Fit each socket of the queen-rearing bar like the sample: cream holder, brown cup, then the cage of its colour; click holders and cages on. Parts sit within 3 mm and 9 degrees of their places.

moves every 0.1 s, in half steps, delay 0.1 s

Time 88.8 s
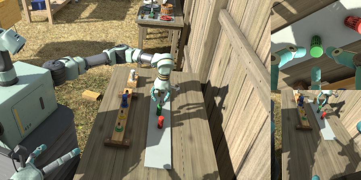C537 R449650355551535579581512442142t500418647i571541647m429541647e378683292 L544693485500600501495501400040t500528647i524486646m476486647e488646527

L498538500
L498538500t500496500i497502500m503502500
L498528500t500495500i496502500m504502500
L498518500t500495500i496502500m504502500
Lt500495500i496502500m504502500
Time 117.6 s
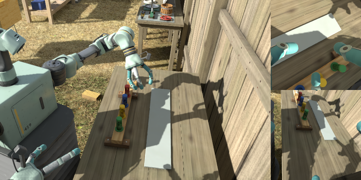C537 R449650355551535579581512442142t500418647i571541647m429541647e378684292 L518654466538578450483453413070t500543647i537479646m463479647e466642548

L568466495460504475500
L546476499466502478500
hold
L508490501489500493500
hold
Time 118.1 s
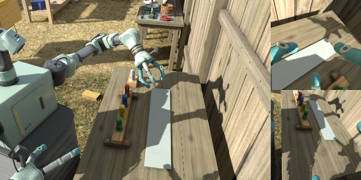C537 R449650355551535579581512442142t500418647i571541647m429541647e378684292 L530648465547559434473438426070t500543647i537479646m463479647e461643552

hold
hold
hold
hold
hold
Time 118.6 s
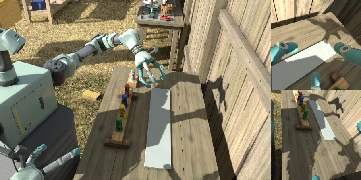C537 R449650355551535579581512442142t500418647i571541647m429541647e378683292 L530648465547558433473437427070t500543647i537479646m463479647e460643553

hold
hold
hold
hold
hold
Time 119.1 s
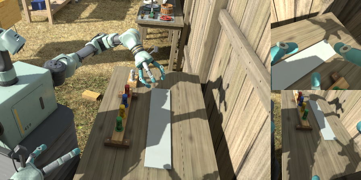C537 R449650355551535579581512442142t500418647i571541647m429541647e378683292 L530648465547558433473437427070t500543647i537479646m463479647e460643553

done
